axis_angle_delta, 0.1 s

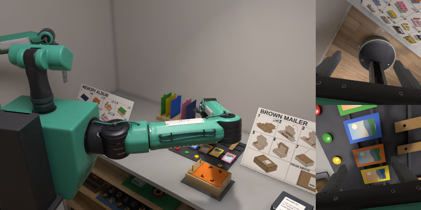R 564 -550 68, 0 0 -100, 89 -46 0, 92. L 454 211 394, 0 0 -100, 0 -100 0, 110. Base. Camera -703 -574 893, 87 20 -44, 22 -98 0

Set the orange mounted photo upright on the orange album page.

right position: 0.3 -0.1 -1.0; rotation: 0.07 -0.18 0.98 2.1
left position: 0.0 0.0 0.0; rotation: -0.77 0.62 0.16 0.1
base: 0.0 0.0 0.0
